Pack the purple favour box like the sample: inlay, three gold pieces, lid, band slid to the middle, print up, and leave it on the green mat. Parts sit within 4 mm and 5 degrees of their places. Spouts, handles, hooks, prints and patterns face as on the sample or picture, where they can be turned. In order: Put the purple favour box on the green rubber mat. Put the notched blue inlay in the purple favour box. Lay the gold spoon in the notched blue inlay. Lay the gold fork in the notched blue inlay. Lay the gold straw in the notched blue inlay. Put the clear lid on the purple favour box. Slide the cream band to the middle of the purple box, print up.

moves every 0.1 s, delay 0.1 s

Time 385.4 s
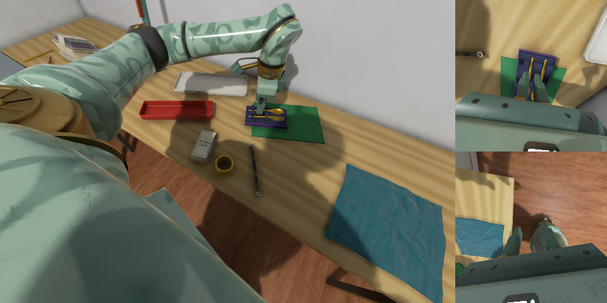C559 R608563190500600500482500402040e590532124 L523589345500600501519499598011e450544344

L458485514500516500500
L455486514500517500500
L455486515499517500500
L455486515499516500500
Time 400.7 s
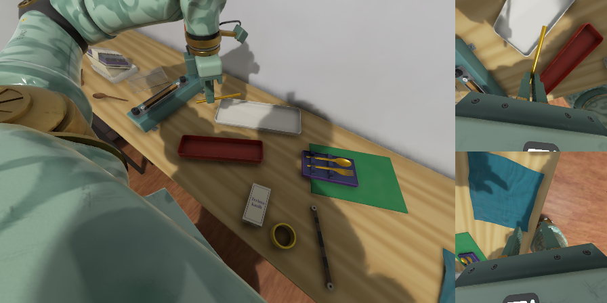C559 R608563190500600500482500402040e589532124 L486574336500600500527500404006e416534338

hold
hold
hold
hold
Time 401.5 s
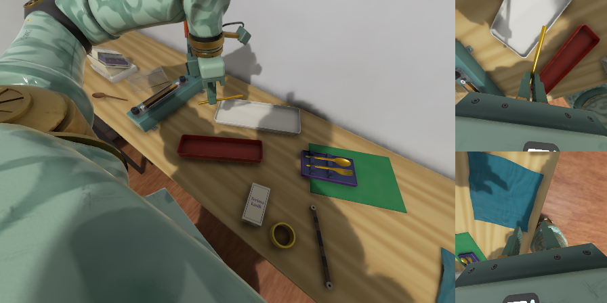C559 R608563190500600500482500402040e590532124 L491575333500600500525500403006e421535339

L538507478500507500500
L542508475500508499500
L544508473500508499500
L544508473500508499500
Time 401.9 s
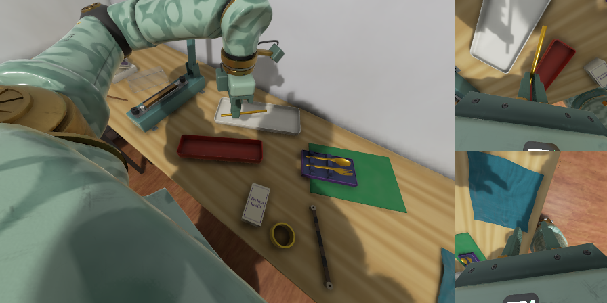C559 R608563190500600500482500402040e590532124 L509579323499600500514500401006e442539344

L544508473500509499500
L544508473500509499500
L544508474500508499500
L544508474500508499500
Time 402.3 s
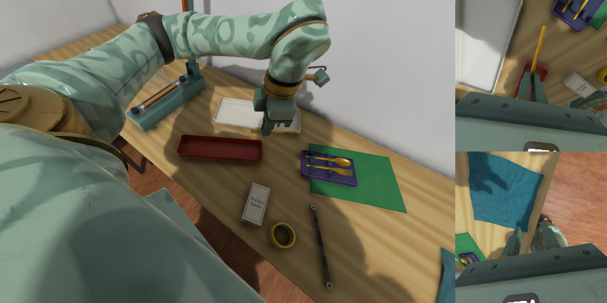C559 R608563190500600500482500402040e590532124 L529583311499600500501500400006e466542343

L545508473500508499500
L544509473500508499500
L543510475500507499500
L541512476500507499500e539508477
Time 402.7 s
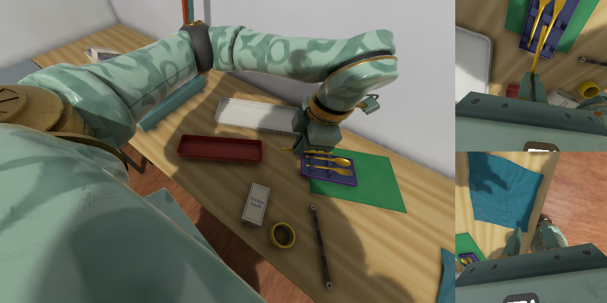C559 R608563190500600500482500402040e590532124 L549587300499600500489500401006e488543335

L538514478500508499500
L528514483500507499500
L518510490500504498500
L508505496500502499500
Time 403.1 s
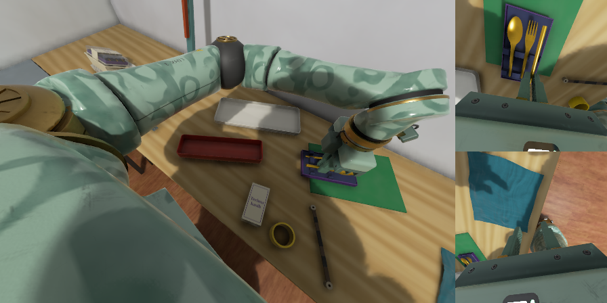C559 R608563190500600500482500402040e590532124 L562593292500600500479500402006e500546327

L502501499
hold
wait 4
L499501500
L498503501
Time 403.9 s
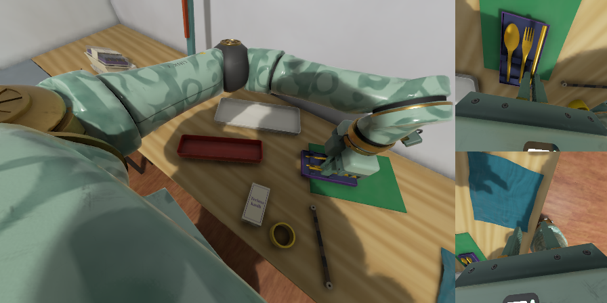C559 R608563190500600500482500402040e590532124 L562593292500600500479500402006e500546326

L498504501499500499500
L498504500
L499505500500500500500
L499505500
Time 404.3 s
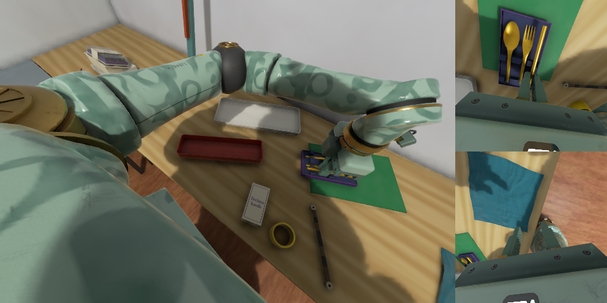C559 R608563190500600500482500402040e590532124 L562595293501600499479500402006e499548327

L499505500
L500504500
L500504500
L499505499
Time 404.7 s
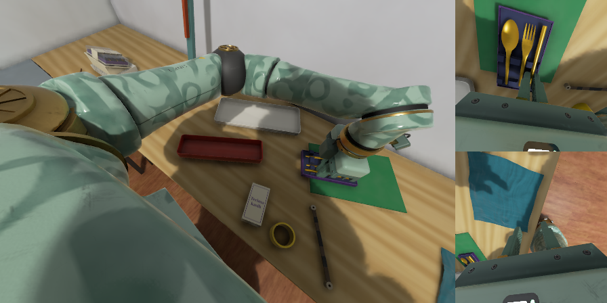C559 R608563190500600500482500402040e590532124 L562598293500600500479500402006e499549327

L499505499
L500499500
hold
hold
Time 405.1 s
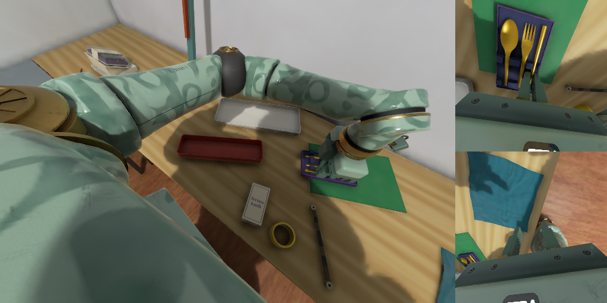C559 R608563190500600500482500402040e590532124 L562598293500600500479500402006e499549327

L499499499
hold
hold
L500500500500500500510
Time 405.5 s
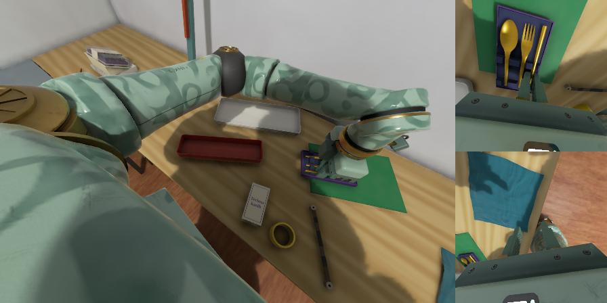C559 R608563190500600500482500402040e590532124 L562598293500600500479500402006e499549327

L500500500500500500504
L499498499
L499489500
L498480501500500500540
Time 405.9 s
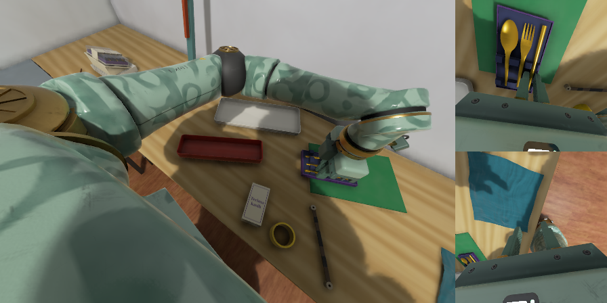C559 R608563190500600500482500402040e590532124 L562597293500600500479500402010e499548327

L488476505500498500540
L476477510500495500540
L464484515500494500540
L455491518500494500540
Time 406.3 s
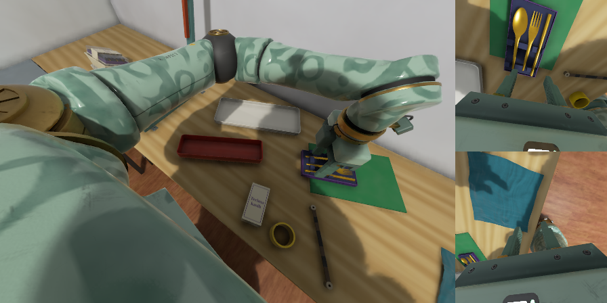C559 R608563190500600500482500402040e590532124 L552588297501600500484500401085e491544333

L451494520500494501519
L451495521500494501500e453503519
L452496522500494501500
L453496525500494501500
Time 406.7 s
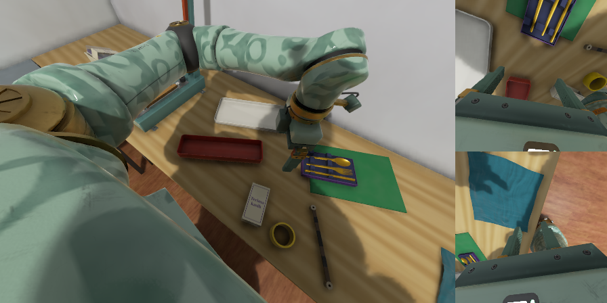C559 R608563190500600500482500402040e590532124 L531585306501600500493500400104e470544342

L453495527500494501500
L454495528500494501500
L455495530500494501500
L457495531500494501500
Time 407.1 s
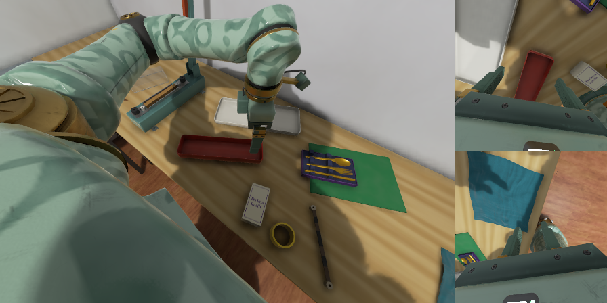C559 R608563190500600500482500402040e590532124 L511583318501600500502500400104e445541345

L457495531500494501500
L456495531500494501500
L457495531500494500500
L457495531500494500500
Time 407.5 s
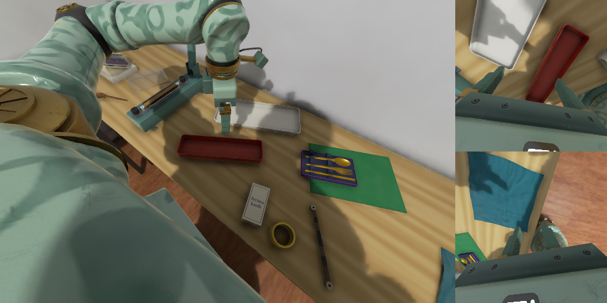C559 R608563190500600500482500402040e590532124 L491581332501600500512500401104e420537339

L457495531500494501500
L457495531500494501500
L458496530500494501500
L458496530500494500500
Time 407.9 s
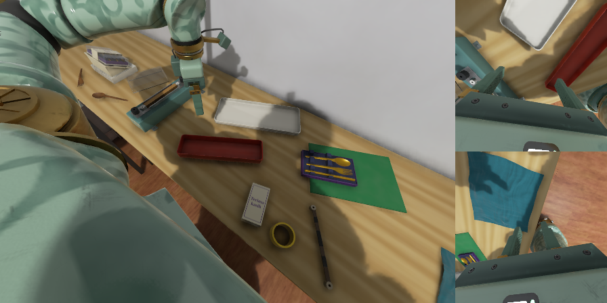C559 R608563190500600500482500402040e590532124 L472579345500600499521499402104e403532329

L457497531501493500500
L457498531501494501500
L457499531500494501500
L458499531500494500500
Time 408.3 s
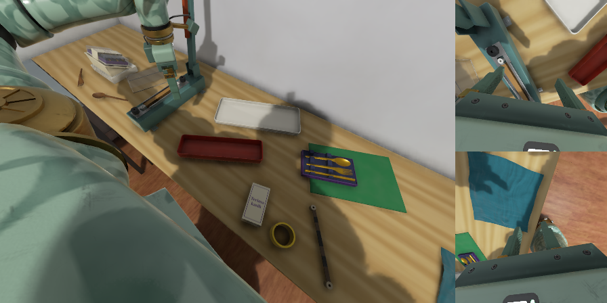C559 R608563190500600500482500402040e590532124 L453578359500600499530499405104e393527319

L459499531501495500500e491499490
L460500533501495501500
L462505536501493501500
L465511537500492501500
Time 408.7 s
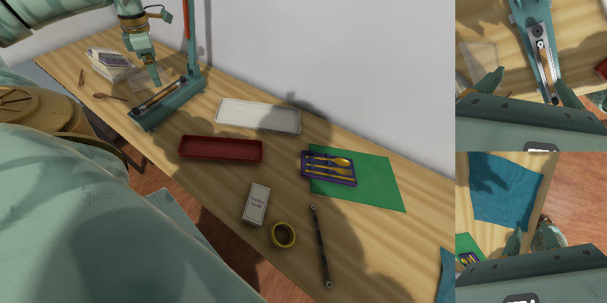C559 R608563190500600500482500402040e590532124 L435580374500600500539499408104e391527317

L469517536500493500500
L471522536501494500500
L472524535501495501500
L474523532501495501500
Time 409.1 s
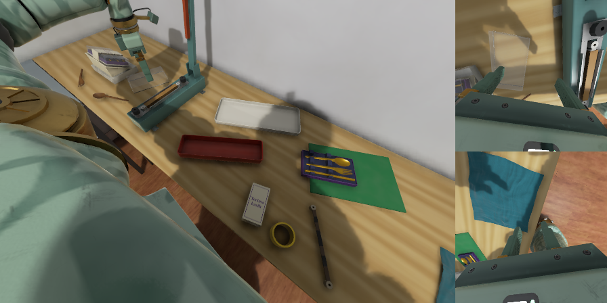C559 R608563190500600500482500402040e590532124 L421588389501600499547499412104e396530322

L480518524501496501500
L488512516
L495506508501499501500
hold
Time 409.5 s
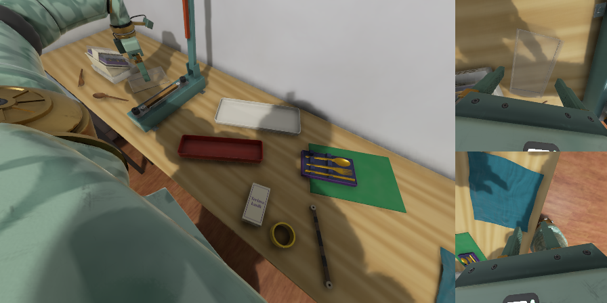C559 R608563190500600500482500402040e590532124 L414594397500600500551500414104e400532327

hold
hold
hold
L502505500500500499497
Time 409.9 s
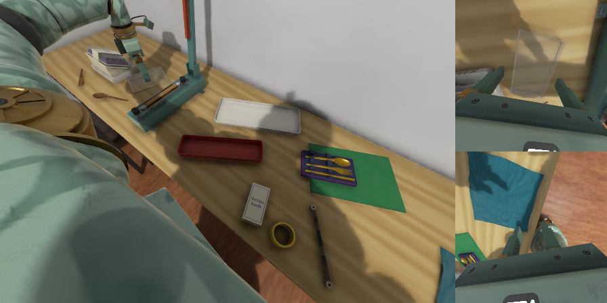C559 R608563190500600500482500402040e590532124 L414594397500600500551500414104e400532327

L503510499
L503512499
L501512499500500500497
L500511499
